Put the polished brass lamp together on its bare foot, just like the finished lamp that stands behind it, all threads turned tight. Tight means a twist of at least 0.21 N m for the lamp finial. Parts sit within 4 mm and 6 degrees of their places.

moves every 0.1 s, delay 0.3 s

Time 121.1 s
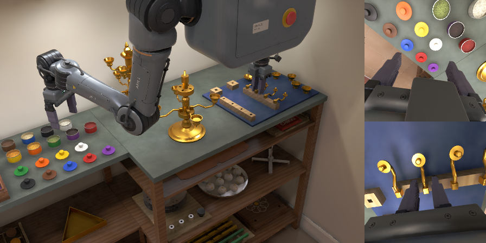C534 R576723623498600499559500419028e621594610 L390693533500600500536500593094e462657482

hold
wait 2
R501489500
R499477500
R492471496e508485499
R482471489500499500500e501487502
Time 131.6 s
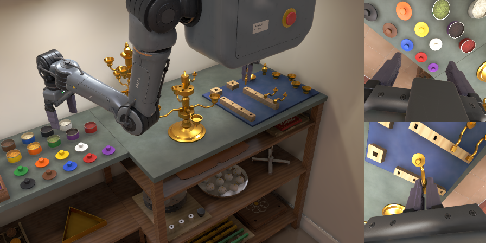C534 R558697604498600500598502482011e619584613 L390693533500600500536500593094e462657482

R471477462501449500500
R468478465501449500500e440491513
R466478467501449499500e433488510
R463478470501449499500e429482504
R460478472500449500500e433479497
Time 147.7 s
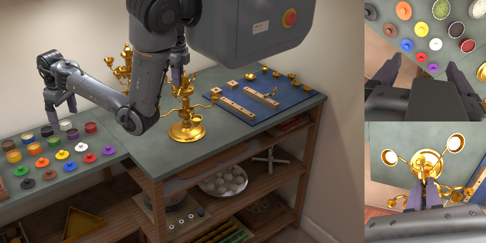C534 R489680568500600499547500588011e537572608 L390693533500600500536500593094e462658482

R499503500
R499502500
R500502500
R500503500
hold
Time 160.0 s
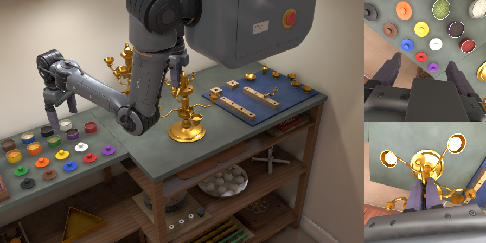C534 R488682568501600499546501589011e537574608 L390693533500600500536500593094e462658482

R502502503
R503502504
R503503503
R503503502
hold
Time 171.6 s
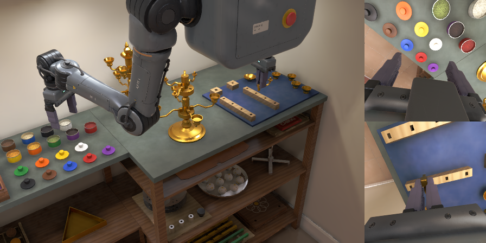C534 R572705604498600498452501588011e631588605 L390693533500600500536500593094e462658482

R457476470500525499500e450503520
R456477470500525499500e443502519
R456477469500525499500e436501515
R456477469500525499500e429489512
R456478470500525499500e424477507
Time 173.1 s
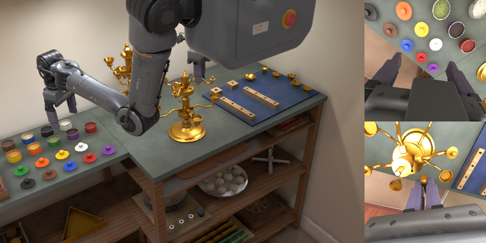C534 R509676565500600500547500588011e551575615 L390693533500600500536500593094e462658482

hold
R499500499
R497500498
R495500498
R495500498
R496500497
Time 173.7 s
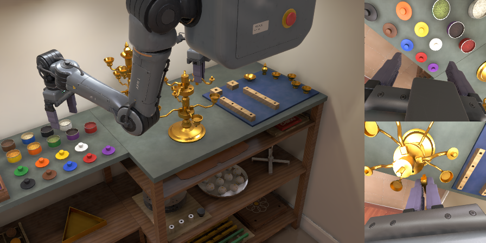C534 R509676565500600500547500588011e551575615 L390693533500600500536500593094e462658482

R496500497
R496500498501500501500
R496500498
R496500497
R496500497
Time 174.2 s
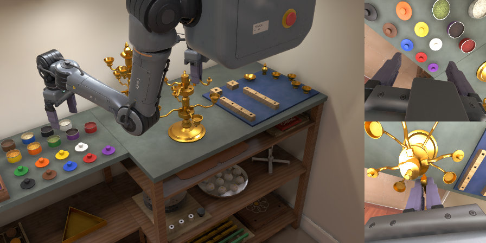C534 R506676563500600500547500588011e549575614 L390693533500600500536500593094e462658482

R496500497
R496501498
R496502498
R497502498
R499502499
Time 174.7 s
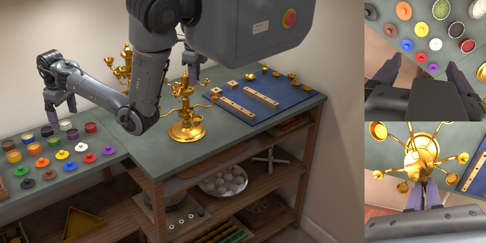C534 R504676562499600501547500588011e546576613 L390693533500600500536500593094e462658482

R500503500
R500503500
R500503500
R500503500
R500504500
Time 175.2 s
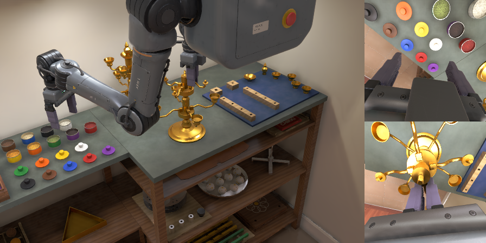C534 R503677561499600501547500588011e545577612 L390693533500600500536500593094e462658482

R500505500
R500506500
R500505500
R500505500
hold
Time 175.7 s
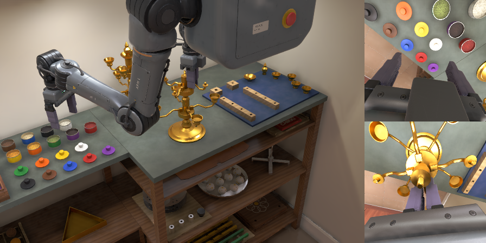C534 R503680561499600501547500588011e544578612 L390693533500600500536500593094e462658482

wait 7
R500500500500500500510
hold
hold
hold
hold
hold
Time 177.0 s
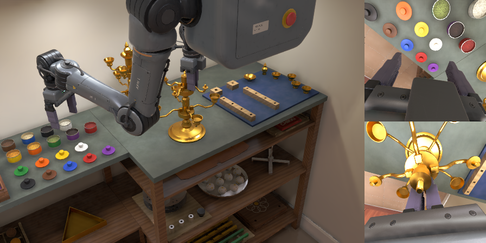C534 R503682561499600501547500588011e544580612 L390693533500600500536500593094e462658482

R500497500
R500491500
R503486503
R511485508
R522490515500503500534
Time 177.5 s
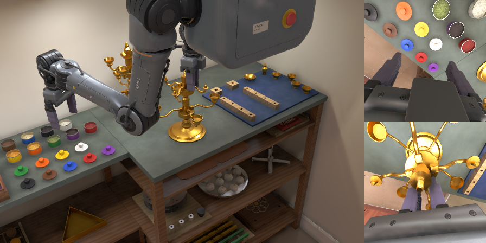C534 R503681561499600501547500588021e544580612 L390693533500600500536500593094e462658482

R535499525500509499500
R545506532499517498500
R549510534499527498500
R549513533499535497500e562504509
R548514533500540496500
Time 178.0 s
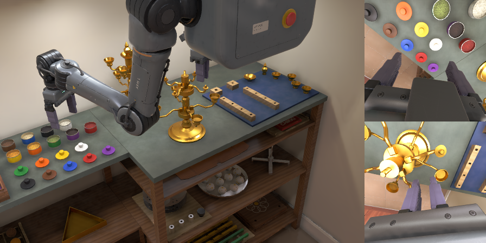C534 R515676570500600500555500583023e556576617 L390693533500600500536499593094e462658482

R548514534500543495500
R549515534501544495500
R548515534502544495500
R548515533502544495500e549504487
R548515534503544495500e544500486
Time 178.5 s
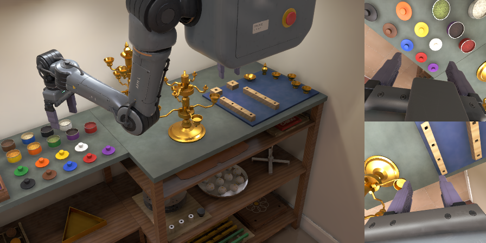C534 R542683588506600497596495526055e591578621 L390693533500600500536499593094e462657482

R548514534503543494500
R548514533504544494500
R548515533505544494500
R548515534505543493500
R548514534505543493500
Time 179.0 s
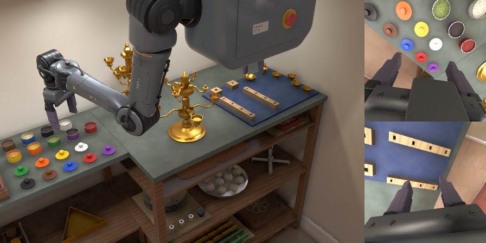C534 R568692607512599494582486445055e618580614 L390693533500600500536499593094e462658482

R548514534506543493500
R548516533507542492500
R546518533507540492500
R545521532507534494500
R543524529506526495500
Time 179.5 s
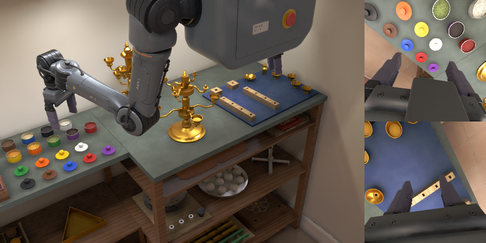C534 R595700625519598491512488401055e630583606 L390693533500600500536499593094e462658482

R537527525504516497500
R527527519502509498500
R517524511
R508518504
R502509501
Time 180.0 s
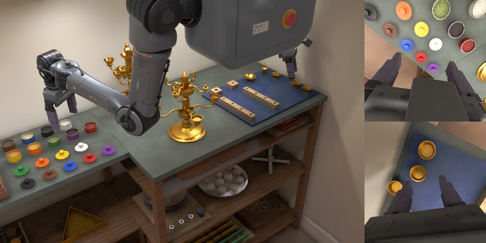C534 R618713641523597489461499408055e628589607 L390693533500600500536500593094e462658482

R500502500501500500500
hold
hold
R501509499
R502518499
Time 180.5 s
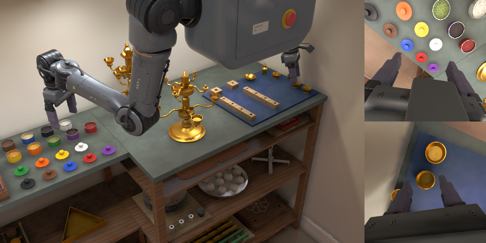C534 R622719643524597489459500409055e624594608 L390693533500600500536500593094e462658482

R503519497
R503514498
R502507500
R501502500
hold
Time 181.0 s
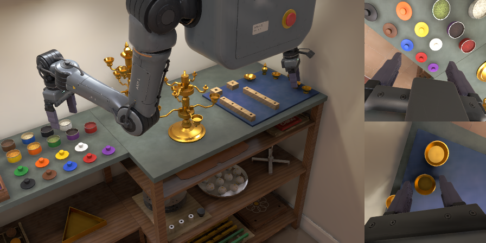C534 R623726642524597489459500409055e622598609 L390693533500600500536500593094e462658482

R500500500500500500460
R500500500500500500460
R500500500500500500460
R500500500500500500460
R500500500500500500490
R500500500500500500490
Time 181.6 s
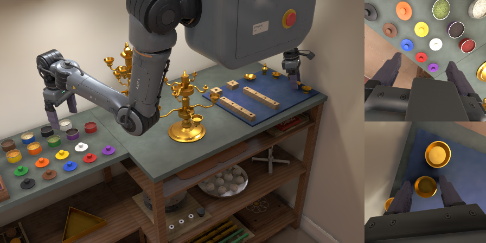C534 R623727642524597489459500409051e621599608 L390693533500600500536500593094e462658482

R500500500500500500490
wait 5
R496490498
R490479495e510482499
R478473490
R465472483
R456473478
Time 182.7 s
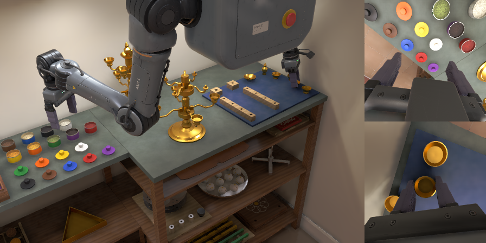C534 R622724641524597489460500409040e622598608 L390693533500600500536500593094e462658482

R454474477
R453475477499501501500
R452477477e488493508
R452478477499501500500
R452478476498501500500
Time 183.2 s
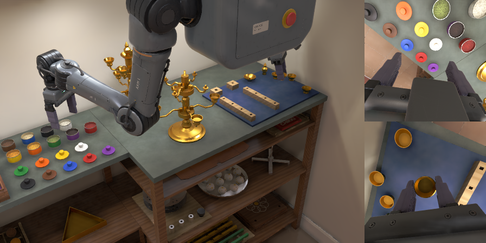C534 R601709631524597490459500409040e626590608 L390693533500600500536500593094e462658482

R453478476498501500500
R452477477499501500500
R451477477e470493513
R452478476499501501500e461485515
R452478476e457480514
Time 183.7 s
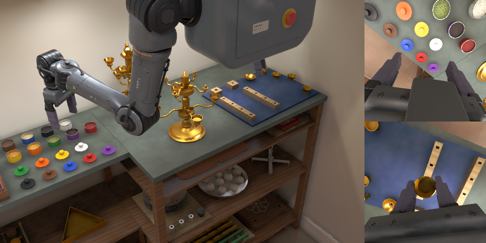C534 R574697618523597488458498409040e618587613 L390693533500600500536500593094e462657482

R452478477499501500500e455480511
R453478476499501500500e454481508
R452477476499501500500e452479505
R452477477499501500500e453481502
R452478477499501500500e453482498
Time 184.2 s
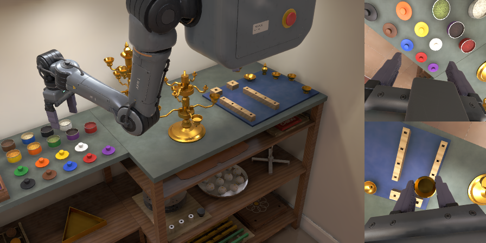C534 R548684605522597486456497410040e596580620 L390693533500600500536500593094e462658482

R452479476499501501500e452482493
R452481476e454486491
R454483478e457492489
R458488480499501500500e462497489
R470496485
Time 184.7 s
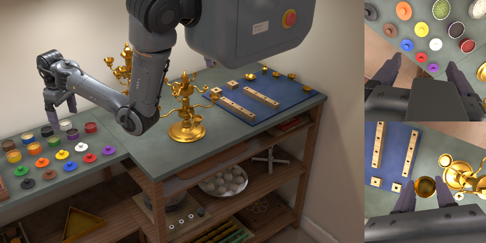C534 R521672592521596485455496411040e570569620 L390693533500600500536500593094e462658482

R481503490
R492504495
hold
R500500501
hold
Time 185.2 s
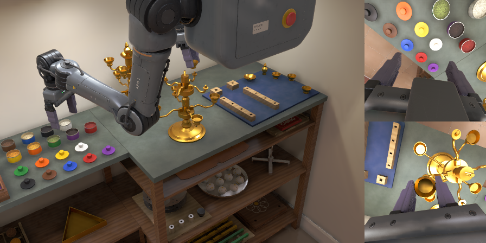C534 R504669583521596484454495411040e552568615 L390693533500600500536500593094e462658482

R500500500
R502501499
R503503499500499499500
R504504499500499498500
R503505499500500498500
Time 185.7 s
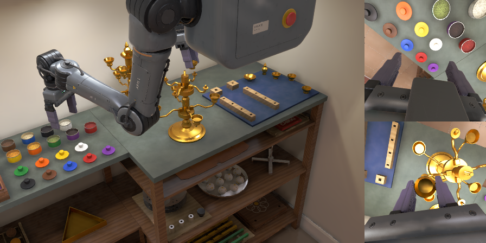C534 R504669583521596484454495411040e551568615 L390693533500600500536500593094e462658482

R503505499
R502504500
R501503500
R501503500
R500503500
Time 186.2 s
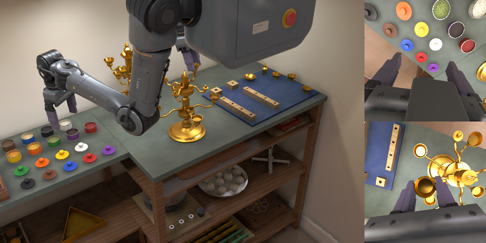C534 R506672583524596484454496411040e550570615 L390693533500600500536500593094e462658482

R500503500
R500503500
R500504500
R500505500
R500505500
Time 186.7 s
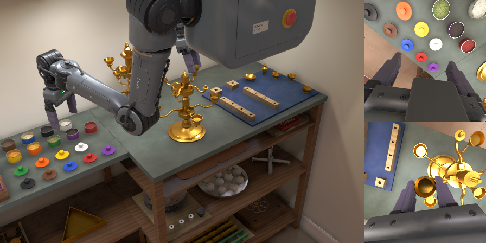C534 R506674583524596484454496411040e550571615 L390693533500600500536500593094e462658482

hold
hold
hold
R500501499500500500513
hold
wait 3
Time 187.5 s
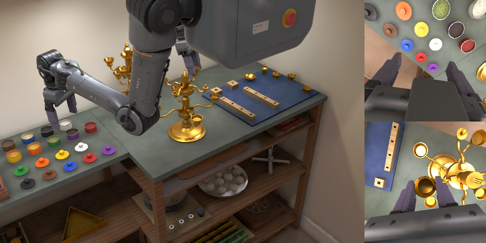C534 R506675583524596484454496411040e550572615 L390693533500600500536500593094e462658482

hold
R498494501
R497485502e498484498
R500479505e501475498
R505479510e506476499
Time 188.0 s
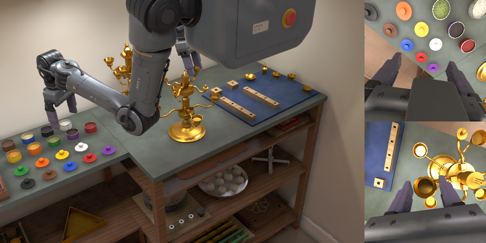C534 R506676583524596484454496411053e550573615 L390693533500600500536500593094e462658482

R517486518501502499500
R528497527502504500500
R538509533505508500500
R543515536507512500500e543503511
R545520536509515501500e543504508
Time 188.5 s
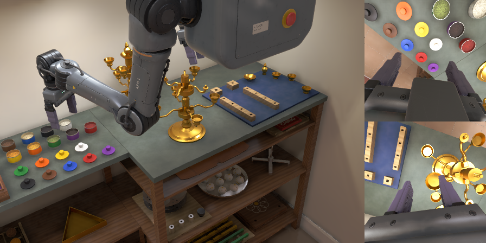C534 R510667589524596485452497412053e554563615 L390693533500600500536500593094e462658482

R544522536510517501500
R544523535510518501500
R544524536511519502500e552521502
R545524536511519503500e558527498
R545524535510519504500e556526493
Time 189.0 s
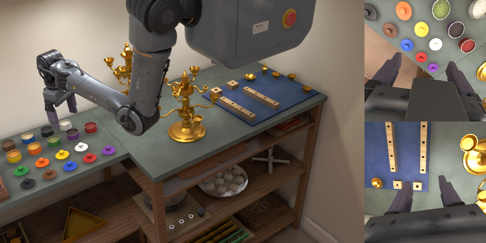C534 R534676609519598493431509428053e577565620 L390693533500600500536499593094e462658482

R500500500500500500500e501500500 L500500500
hold
hold
hold
hold
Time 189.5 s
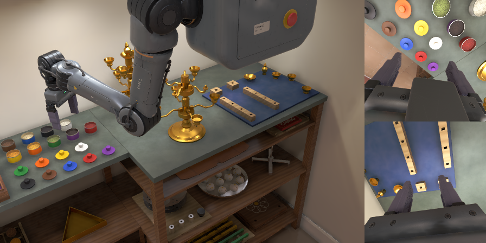C534 R547683619516599500418513444053e598574620 L391693533501600500536499593094e462658482

R499500501
R508505507500501500500
R520511515501503500500e520509497 Le500499500
R531516523504507502500e532515493
R537520529506512503500e541518489
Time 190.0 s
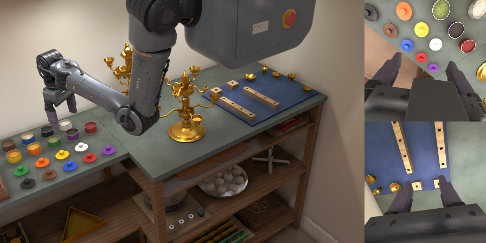C534 R547683619516599500419513443053e595573620 L390693533500600500536500593094e462658482

R540521532508515503500e540518487
R540521533509517504500e537511486
R540522533509518505500
R541522533509518505500
R540522532509518506500
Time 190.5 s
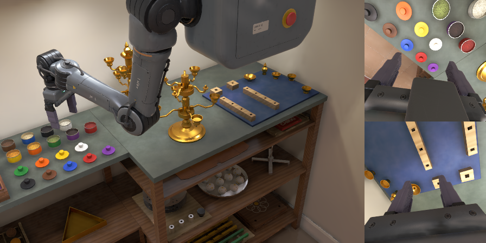C534 R565694634513599507409515462053e612580616 L390693533500600500536499593094e462658482

R539522532509518507500
R539522532508517507500
R538523532507516507500
R534524529506513506500
R529524524504508504500
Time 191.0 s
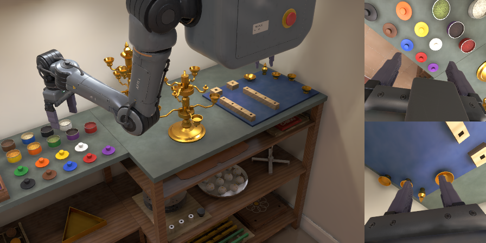C534 R588706651507598520400508498053e627585608 L390693533500600500536499593094e462658482

R519520517
R509515511
R503509505
R501503501500500500500
hold
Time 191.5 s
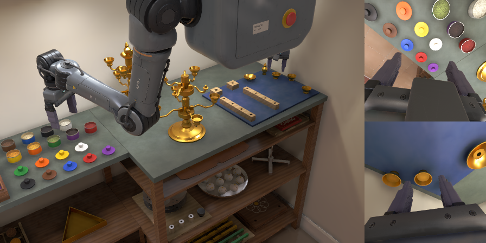C534 R604718664504597526401500515053e628592607 L390693533500600500536500593094e462658482

hold
R500509502500501500500
R502517504
R501518504
R501514504
R500508503
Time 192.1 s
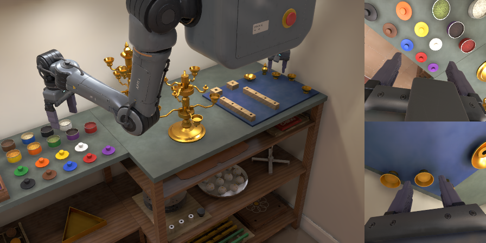C534 R604721666504597526401500515053e625594608 L390693533500600500536500593094e462658482

hold
hold
R500500500500500500460
R500500500500500500460
R500500500500500500460
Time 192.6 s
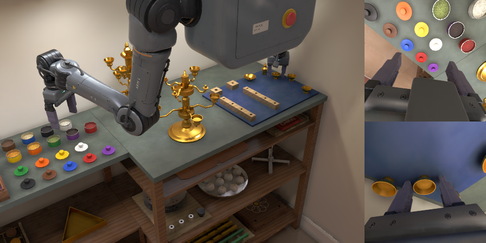C534 R605727667504597526401500516053e621599609 L390693533500600500536500593094e462658482

hold
hold
R500500500500500500460
R500500500500500500490
R500500500500500500490
R500500500500500500490
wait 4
R499486498
R497472496
R492464492500498500500
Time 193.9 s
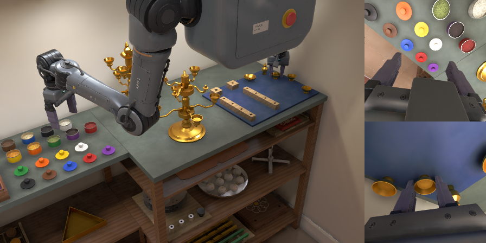C534 R605727667504597526401500516040e621599609 L390693533500600500536500593094e462658482

R484463484499496499500e520476493
R475464475498493499500e517478493
R468467469498490499500e514483493
R464471464497485499500
R461474461496481498500
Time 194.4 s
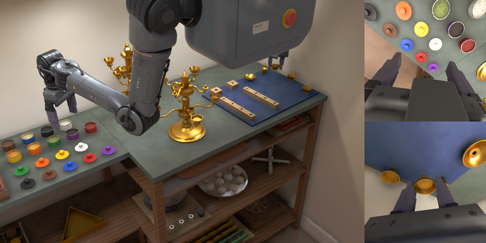C534 R601713663504597526401500513040e630590606 L390693533500600500536499593094e462658482

R460477460496479498500
R458480459497478498500
R458481458497477498500
R458480458497476499500e486494510
R459481459497477499500
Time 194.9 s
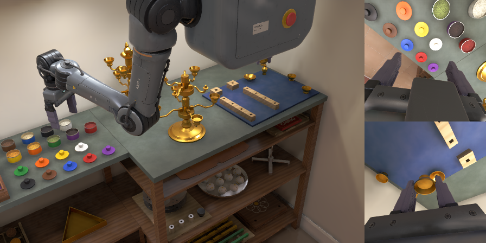C534 R581697643499598521402503483040e635583603 L390693533500600500536500593094e462658482

R459481459497477499500
R458481458497477500500
R458481458498477500500
R459481458498477500500e464496518
R458480458498477501500e459494517
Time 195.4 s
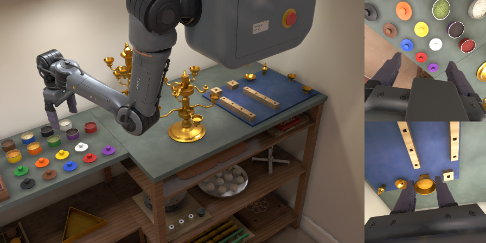C534 R558686620494599515419504442040e627581609 L390693533500600500536500593094e462658482

R459480459499477501500e454492516
R459480458499477501500e450491515
R458480458499477502500e448492511
R458481459500477502500e444492508
R459480458500477502500e442490503
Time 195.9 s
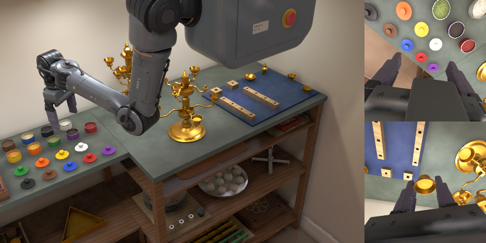C534 R535675597488599508452501412040e606579618 L390693533500600500536500593094e462657482

R458480458500477503500e442489498
R458481458500477503500
R459482459500478503500
R460485459501482503500
R461490461501486502500
